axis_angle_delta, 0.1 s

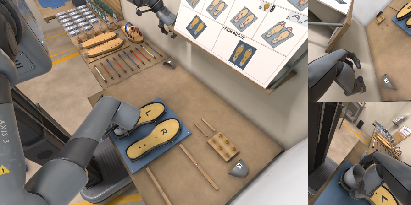R 222 -181 913, 0 1 -100, -5 100 1, 70, tips 16 3 124, 27 90 125, 6 90 125, -13 41 66. L 653 78 1057, 21 5 -98, -37 93 -3, 12, tips 17 -26 107, 26 -66 109, 6 -44 75, -13 -40 66. Base. Camera 199 -577 1529, 27 54 -79, 86 -51 -6

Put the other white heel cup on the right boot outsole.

right position: 0.0 0.0 0.5; gripper: 7.1; thumb: 0.0 0.0 0.0; index: 0.0 0.1 0.0; middle: 0.0 0.0 0.0; ring: 0.0 0.0 0.0
left gripper: 1.2; thumb: 0.0 0.0 0.0; index: 0.0 0.0 0.0; middle: 0.0 0.0 0.0; ring: 0.0 0.0 0.0
base: 0.0 0.0 0.0
